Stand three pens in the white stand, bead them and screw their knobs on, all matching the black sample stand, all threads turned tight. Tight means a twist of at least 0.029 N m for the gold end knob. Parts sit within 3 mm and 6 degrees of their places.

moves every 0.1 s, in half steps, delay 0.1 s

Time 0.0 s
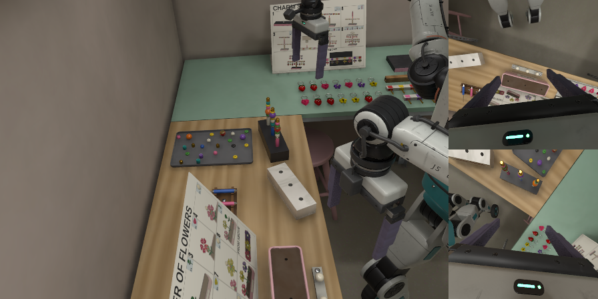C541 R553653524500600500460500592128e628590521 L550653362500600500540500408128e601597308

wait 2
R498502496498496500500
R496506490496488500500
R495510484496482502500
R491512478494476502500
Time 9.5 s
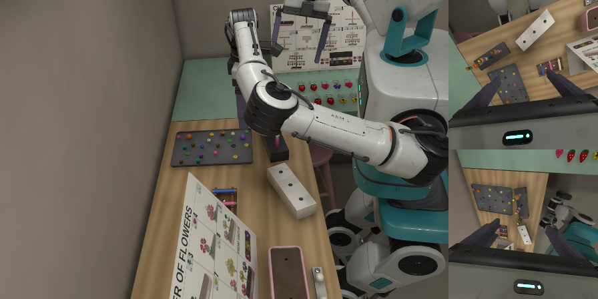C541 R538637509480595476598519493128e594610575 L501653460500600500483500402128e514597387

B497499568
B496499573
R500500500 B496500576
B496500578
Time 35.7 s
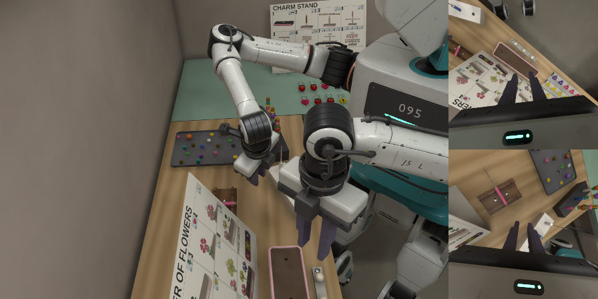C541 R504683430503595533560473575023e489604480 L526643345500600500570500429030e598595337

R460484500481480475500
R462486503481480477500
R466490503481482477500
R466498501481482475500
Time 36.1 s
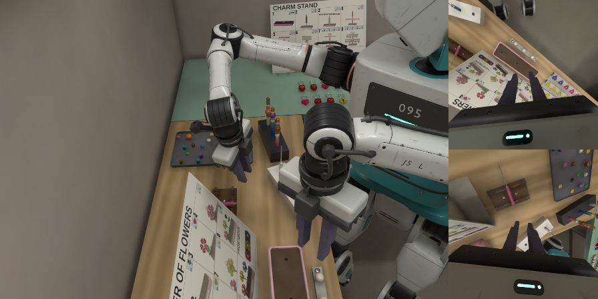C541 R495679430519597518541476588023e490610493 L526643345500600500570500429030e598595337

R464512501481480475500
R464528503479480477500
R466546503479480477500
R466558503481480475500
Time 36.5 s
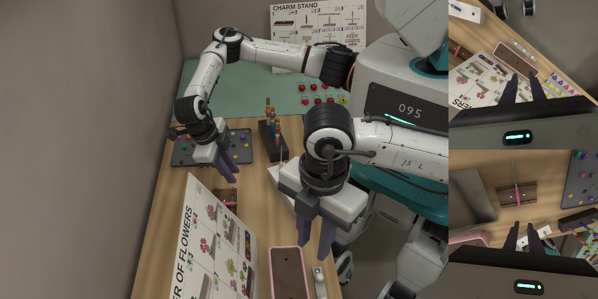C541 R487683430536593507524484596023e490616495 L526643345500600500570500429030e598595337

R466564503481480477500e491526478
R466566503481480477500e491528470
R470558503483484481500e489530464
R478542501487488485500
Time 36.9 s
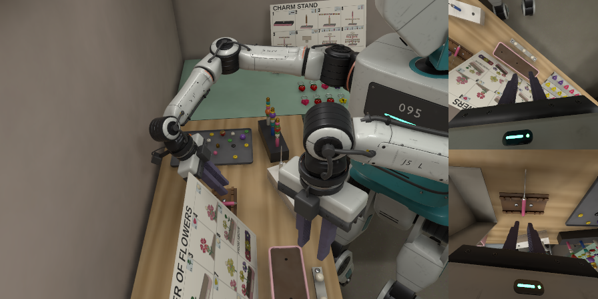C541 R480697431552585501507495600023e487622489 L526643345500600500570500429030e598595337

R488524500490492492500
R496510500
hold
hold
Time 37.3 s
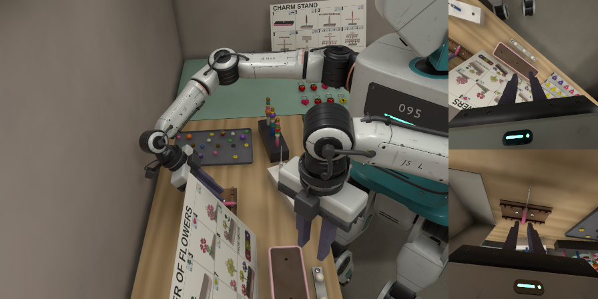C541 R477701431557582498502500600023e487625486 L526643345500600500570500429030e598595337

hold
hold
R498512502
R498526502
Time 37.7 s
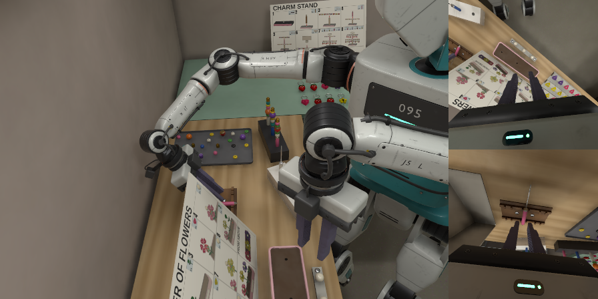C541 R477702431557582498502500600023e487625486 L526643345500600500570500429030e598595337

R498534500
R498536500
R500530500
R500522500
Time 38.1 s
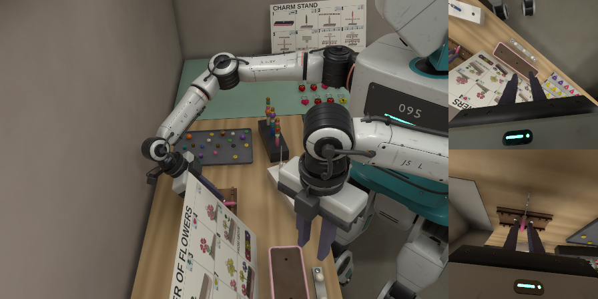C541 R477709431557582499502500600023e487627484 L526643345500600500570500429030e598595337

R500512500
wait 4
R500500500500500500477
hold
hold
